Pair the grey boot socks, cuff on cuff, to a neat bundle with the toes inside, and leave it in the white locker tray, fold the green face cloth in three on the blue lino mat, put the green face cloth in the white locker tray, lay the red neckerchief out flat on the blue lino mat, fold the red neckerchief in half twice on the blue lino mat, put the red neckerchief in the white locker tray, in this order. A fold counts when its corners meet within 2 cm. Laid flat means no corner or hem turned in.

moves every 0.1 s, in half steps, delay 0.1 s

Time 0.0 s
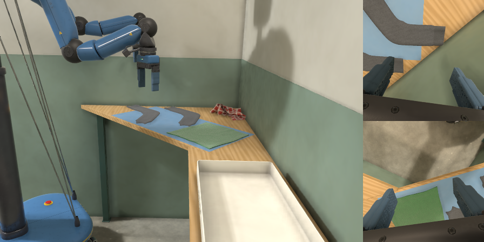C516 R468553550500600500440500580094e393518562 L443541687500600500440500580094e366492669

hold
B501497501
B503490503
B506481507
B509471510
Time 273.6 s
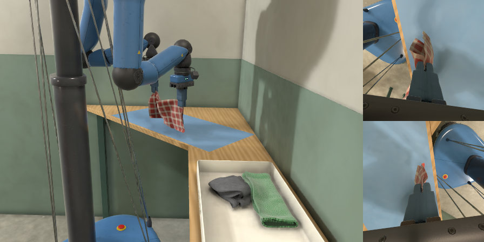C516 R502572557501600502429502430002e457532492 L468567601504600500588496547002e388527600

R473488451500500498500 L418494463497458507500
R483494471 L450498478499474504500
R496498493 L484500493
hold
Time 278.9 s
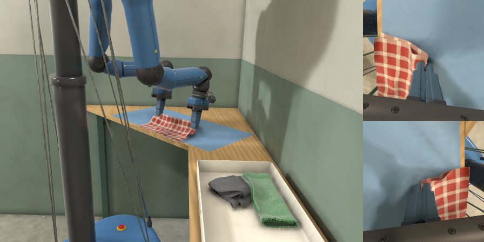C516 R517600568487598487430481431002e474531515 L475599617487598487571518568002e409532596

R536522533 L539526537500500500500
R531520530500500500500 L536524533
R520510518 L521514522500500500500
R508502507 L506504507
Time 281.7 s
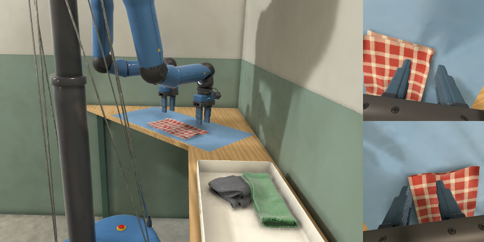C516 R527596577500600499428499430042e476531517 L485595626500600499572501570042e412532597

hold
R502500502
hold
hold
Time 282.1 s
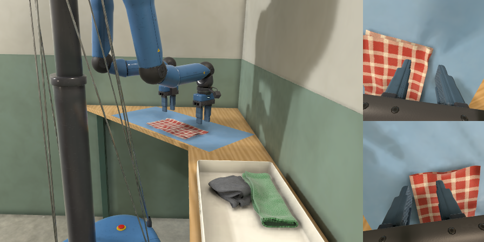C516 R527596578500600500428500430042e476531516 L486595627500600500572500570042e411532597

R499498496 L498498498
R500498498 L498500498
hold
hold
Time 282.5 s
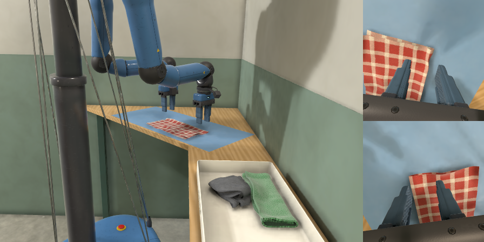C516 R527595577500600500428500430042e476531516 L485595626500600500572500570042e411532597

hold
R481506486500500500489 L487508488500500500511
R463512473500500500477 L474516477500500500521
R456516467498500502500 L469520470
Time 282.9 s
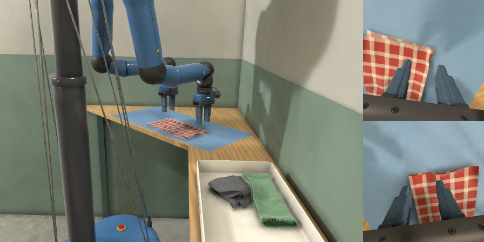C516 R526596576500600500428500430042e474531515 L485596626500600500572500570042e410532596

R456514467498500502467 L471520470500500500524
R458516468 L471520472
R463518473498500502475 L474520475
R473524481 L482524483500500500503
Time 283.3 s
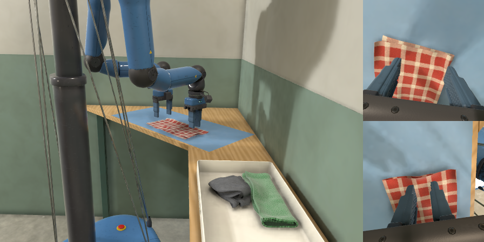C516 R516599569499600499428498430019e468533507 L478601619500600500572500570072e403531595

R485530489 L490526490
R493534495 L495526495
R498534498 L498524498
R500520500 L500514500
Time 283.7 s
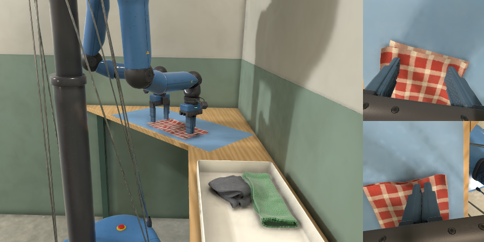C516 R512605566498600498428497430006e466533504 L475605616500600500572500570075e400531594

R500506500500500500511 L500504502
R495500497 L503500503500502500500
R492500492500500500522 L503500505
R492500490 L504498507500504500500
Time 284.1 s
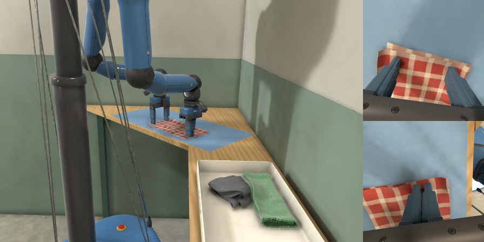C516 R512608566498600498428497430012e466533505 L475608617500600500572500569075e401531594

R492500492500500500513 L504498509
R492500492 L506500509500504500500
R492500492500500500510 L504500507
R490500492 L504500507500502500500
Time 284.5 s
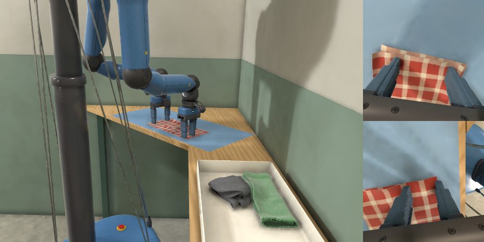C516 R510608564498600498428497430040e464533502 L476608619500600500574500567075e402531594

R490500492 L504500507500504500500
hold
R497494497500500500491 L500494502
R489468488502500498500 L500474500
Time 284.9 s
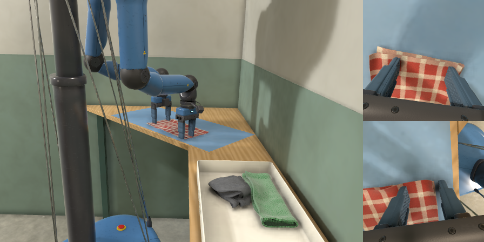C516 R508608562498600498428497430050e463533500 L477608620500600500576500566075e404531594

R483444479503500497490 L500454500500496500496
R492446473506500501500 L498456498500478500500
R510464469507500505500 L496468499500460500490
R526480468508502508503 L494482501500442500500
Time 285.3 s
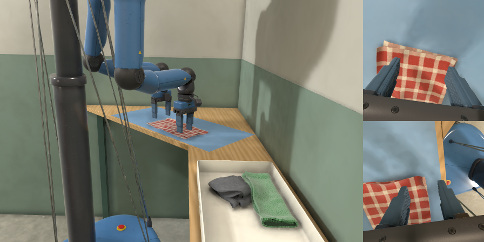C516 R506599558499600501428500430040e458532495 L477601620500600500571500571075e402531594

R536490468511502512507 L495490503500432500488
R540494467513500512500 L495490503500428500500
R539494465510500510505 L494490501500426500494
R537494465510502510500 L492490502500426500500
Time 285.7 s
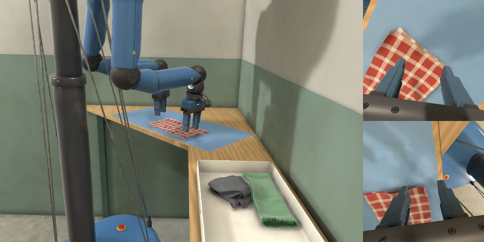C516 R513596551491599510428500431047e456532495 L476597620501600500529500596060e401531593

R537494465510502510503 L492490502500428500494
R537494465510500510500 L492490502500428500500
R539494465510500510504 L494492501500426502494
R539494465511502512500 L494492501500426500500
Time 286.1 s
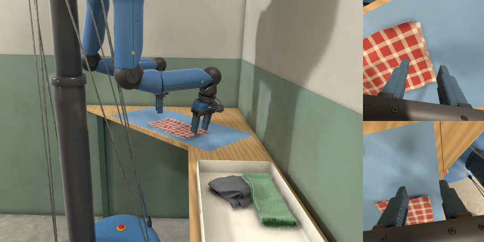C516 R521595543483597518427500431053e459533499 L474595621501600500473500596048e399530592

R536494468510502510500 L494490501500432500500
R520496481505500505500 L496494501500458500500
L498498500500486500500
R500498500500500500500
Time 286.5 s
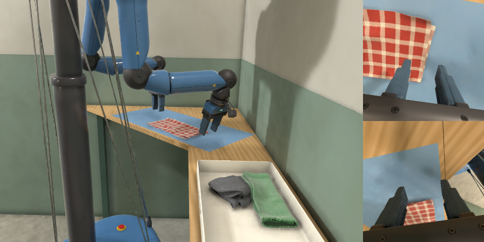C516 R529594537477594525427500432057e465533502 L473594621500600500433500574042e398530592

hold
hold
R500500500
R500502502 L502500500
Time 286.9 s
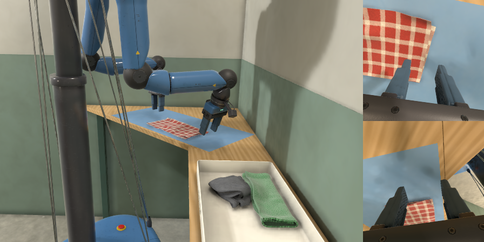C516 R529593537477594525427500432057e465533502 L473594621500600500432500573042e398530592

L502500502
hold
hold
hold
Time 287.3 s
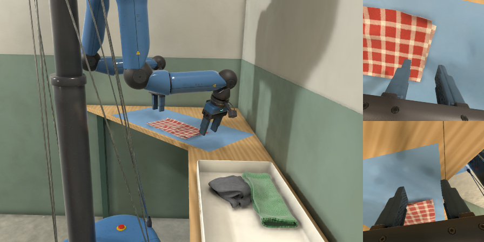C516 R529594537477594525427500432057e465533502 L473594621500600500432500574042e399530592

R500500500 L526526498
L551550497
L553554499
L539548500
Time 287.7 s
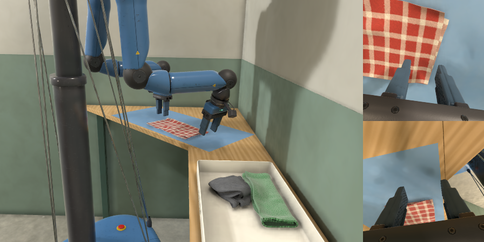C516 R529594537477594525427500432057e465533502 L480601621500600500432500573042e404531594

L520538500
L506528499
L500514498
L498504500
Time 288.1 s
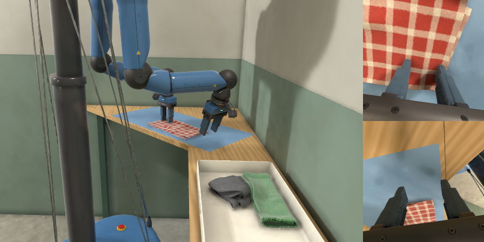C516 R529594537477594525427500432057e465533502 L484608621500600500432500574042e410532597

L501502504
L506502507
L508502510
R500500502 L508502510
